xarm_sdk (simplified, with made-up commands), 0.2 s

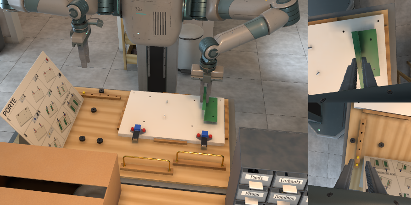R 406 -259 1011, 0 -1 -100, 100 0 0, 32. L 478 281 914, -1 0 -100, 0 100 0, 13. Base. Camera 1726 241 1935, -76 -11 -65, -14 99 -1
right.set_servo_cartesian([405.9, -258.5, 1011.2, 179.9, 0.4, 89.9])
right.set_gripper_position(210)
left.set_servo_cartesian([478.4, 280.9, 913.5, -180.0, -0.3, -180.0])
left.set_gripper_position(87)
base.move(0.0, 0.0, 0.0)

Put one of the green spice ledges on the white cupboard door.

right.set_servo_cartesian([406.1, -258.6, 1011.1, 179.9, 0.4, 89.9])
left.set_servo_cartesian([479.4, 282.1, 899.8, -180.0, -0.3, -180.0])
left.set_gripper_position(0)
